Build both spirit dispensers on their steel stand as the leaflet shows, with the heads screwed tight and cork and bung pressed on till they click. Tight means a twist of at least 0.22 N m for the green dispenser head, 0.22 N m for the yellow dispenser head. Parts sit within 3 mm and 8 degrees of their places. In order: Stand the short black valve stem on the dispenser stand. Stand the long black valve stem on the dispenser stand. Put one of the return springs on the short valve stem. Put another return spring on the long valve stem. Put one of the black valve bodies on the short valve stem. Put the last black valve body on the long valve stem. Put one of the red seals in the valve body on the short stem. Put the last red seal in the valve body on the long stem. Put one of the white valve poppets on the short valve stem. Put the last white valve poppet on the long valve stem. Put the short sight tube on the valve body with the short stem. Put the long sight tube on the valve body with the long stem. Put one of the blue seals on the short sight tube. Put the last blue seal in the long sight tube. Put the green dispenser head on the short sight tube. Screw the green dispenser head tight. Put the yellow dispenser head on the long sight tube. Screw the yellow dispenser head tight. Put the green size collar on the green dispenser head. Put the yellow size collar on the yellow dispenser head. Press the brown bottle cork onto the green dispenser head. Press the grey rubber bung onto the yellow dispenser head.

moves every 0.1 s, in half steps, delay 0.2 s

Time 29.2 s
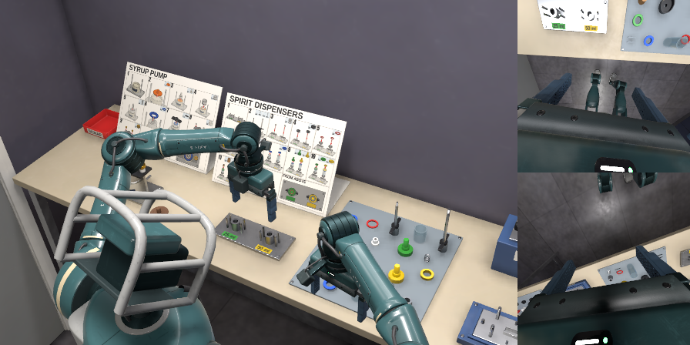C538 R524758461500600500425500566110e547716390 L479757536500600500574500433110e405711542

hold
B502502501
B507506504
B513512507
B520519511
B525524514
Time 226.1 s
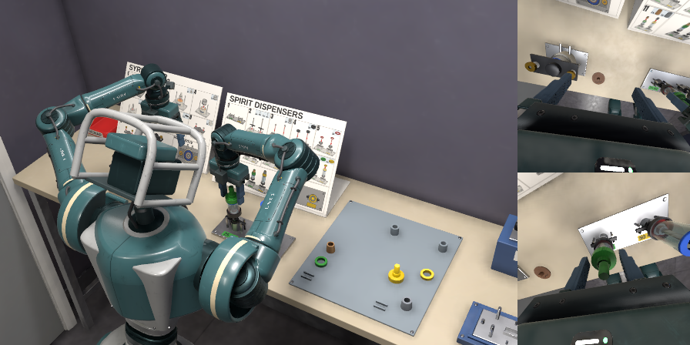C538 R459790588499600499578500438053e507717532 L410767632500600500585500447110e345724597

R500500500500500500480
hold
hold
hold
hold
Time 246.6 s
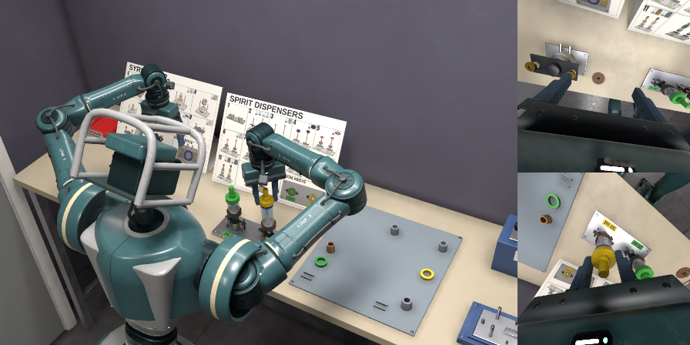C538 R485780572500600500401500485040e534727515 L410767632500600500585500447110e345724597

R500500500500606500500
R500500500500606500500
R500500500500606500500
R500500500500606500500e493478496
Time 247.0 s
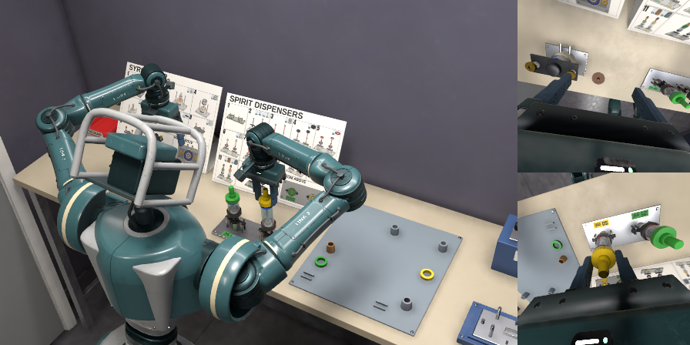C538 R485780572500600500420500561040e533723514 L410767632500600500585500447110e345724597

R500500500500608500500
R500500500500608500500
R500500498500606500500
R500500498500606500500e491476496
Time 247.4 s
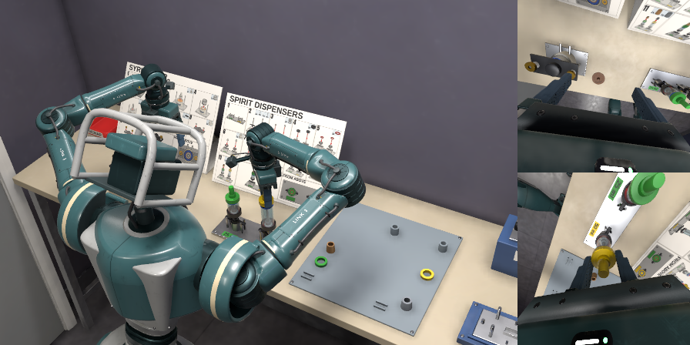C538 R485780572500600500489500599040e532719513 L410767632500600500585500447110e345724597

R500500500500606500500
R500500500498606500500
R500500500498606500500e486474497
R500500500500606500500
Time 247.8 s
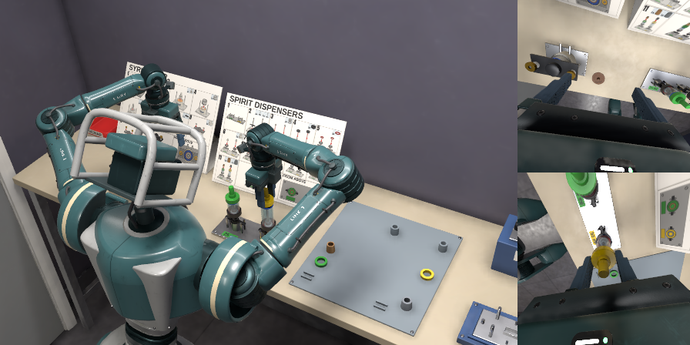C538 R485780572499600500564500577040e530715512 L410767632500600500585500447110e345724597

R500500500500606500500
R500500500500606500500
R500500500500606500500e480470496
R500500500500606500500
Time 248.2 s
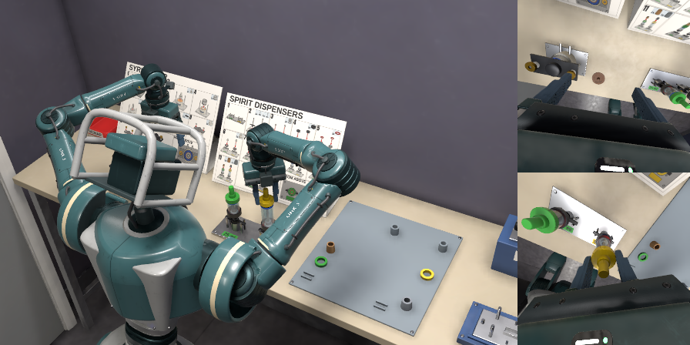C538 R485780572499600500600501507040e528710512 L410767632500600500585500447110e345724597

R500500500500608500500
R500500500498608500500
R500500500498606500500
R502500500500606498500e472468496
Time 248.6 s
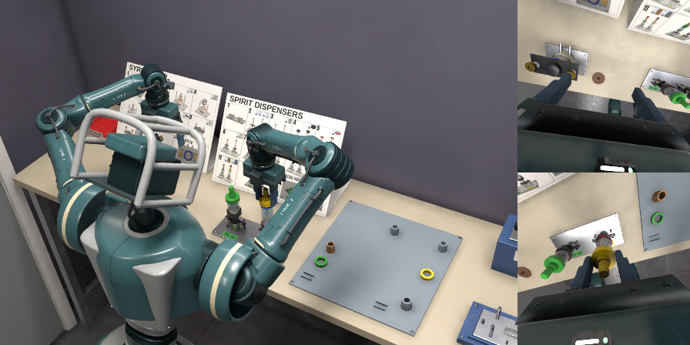C538 R485780572499600500574501432040e524704511 L410767632500600500585500447110e345724597

R500500498500606498500
R500500498500606500500
R500500500500606500500
R500500500498606500500
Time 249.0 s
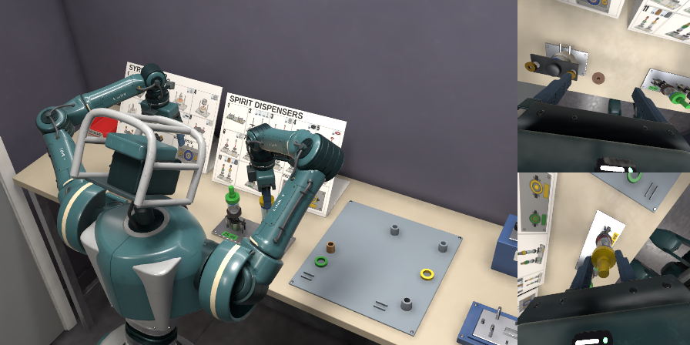C538 R485781572500600500502500400040e518697510 L410767632500600500585500447110e345724597

R500500500498598500500e459472500
R500498500500562500500
hold
hold
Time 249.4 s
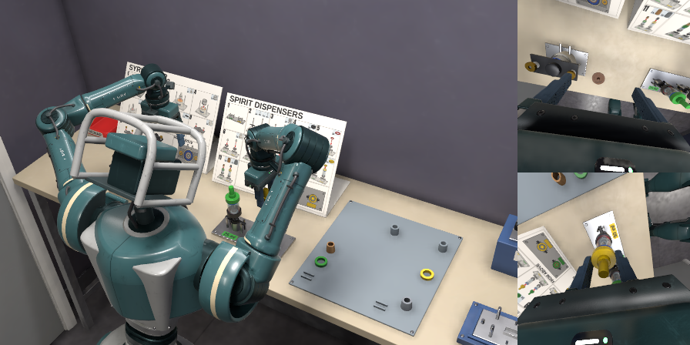C538 R485781572500600500431500428040e510691510 L410767632500600500585500447110e345724597

hold
R500500500500500500513
hold
hold
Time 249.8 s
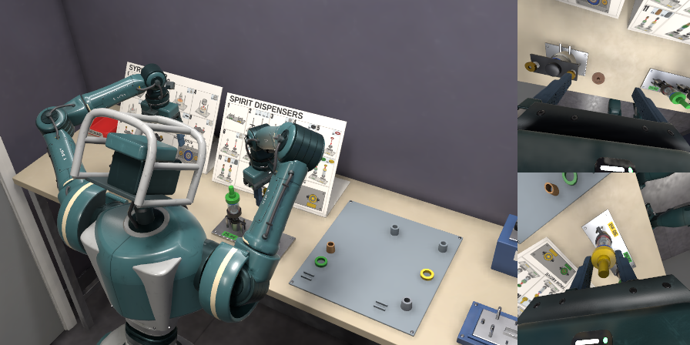C538 R485781572500600500424500435040e509690510 L410767632500600500585500447110e345724597

hold
R500500500500492500500
R500500500500456500500
R500500500500416500500
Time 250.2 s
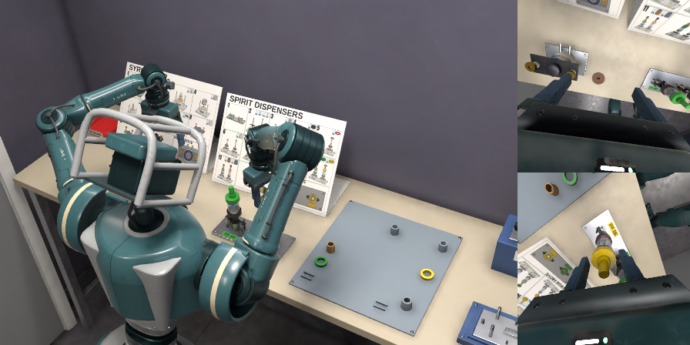C538 R485781572500600500424500435053e509690510 L410767632500600500585500447110e345724597

R500500500500398500500
R500500500500394500500
R500502500500394500500
R500502500500394500500
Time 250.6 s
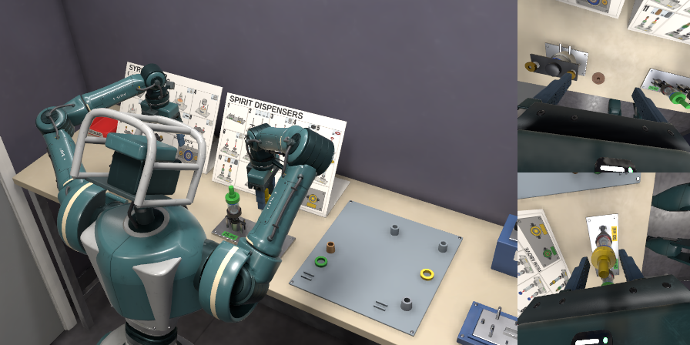C538 R485781572500600500468500405053e515695510 L410767632500600500585500447110e345724597

R500500500500394500500
R500500500500394500500
R500500500500394500500e520526504
R500500500500394500500
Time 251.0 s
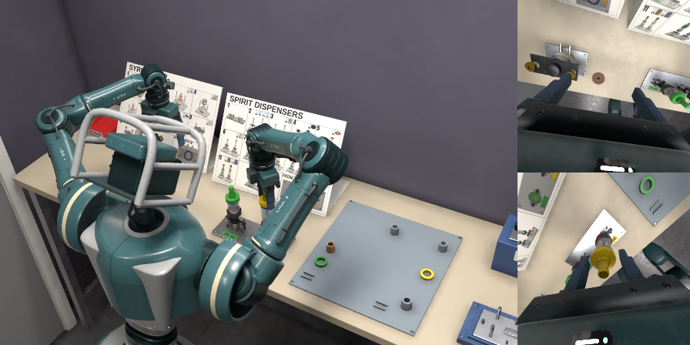C538 R485781572500600500546500411053e522702511 L410767632500600500585500447110e345724597

R500502500500394500500
R500502500500396500500
R500500500500396500500e514522503
R500500500500394500500
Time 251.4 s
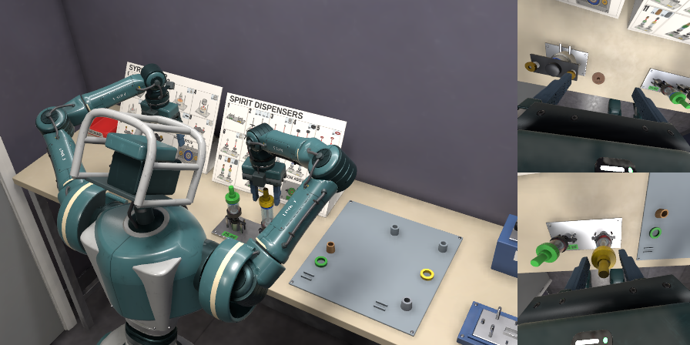C538 R485781572500600500596500472053e526708511 L410767632500600500585500447110e345724597

R500500500500394500500
R500500500500394500500
R500500500500394500500e507520504
R500502500500394500500
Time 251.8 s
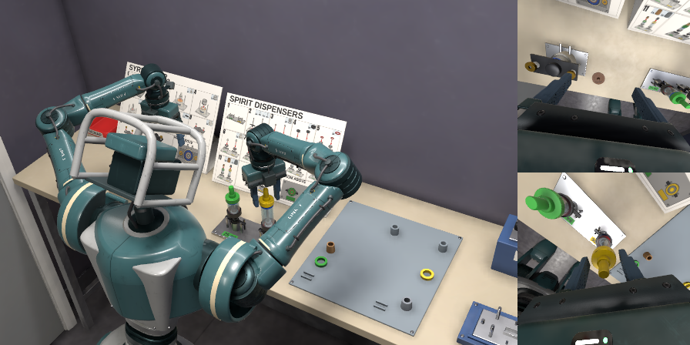C538 R485781572500600500587500549053e530713512 L410767632500600500585500447110e345724597

R500500500500394500500
R500500500498394500500
R500500500498394500500e505516505
R498500500500394502500
